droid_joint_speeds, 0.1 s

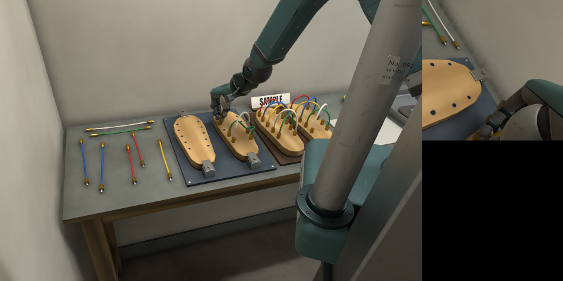R joints -52 41 113 -11 -3, 389 444 58, 2 -2 -100, 58 81 0, 0, tips 15 40 124, 21 54 125, 4 50 125. Torso joints 683. Base. Camera -436 279 612, 77 18 -61, 27 -96 6

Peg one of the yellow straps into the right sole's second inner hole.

[-0.05, -0.03, -0.02, 0.05, 0.00, 0.92, 0.000, -0.059, 0.005, 0.000, 0.046, 0.000, 0.000, 0.066, 0.000, 0.000, 0.000, 0.000, 0.00]
